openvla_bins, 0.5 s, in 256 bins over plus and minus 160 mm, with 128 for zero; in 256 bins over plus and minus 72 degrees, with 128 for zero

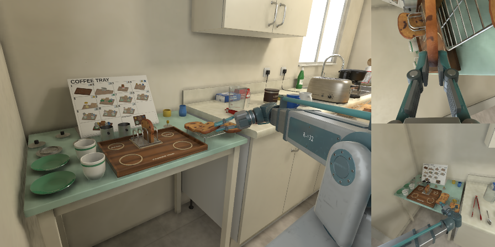R 147 14 931, -94 28 19, 33 90 28, 12. Base. Camera 398, 1 -95 -33

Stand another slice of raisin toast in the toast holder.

115 89 112 160 123 111 24 128 128 128
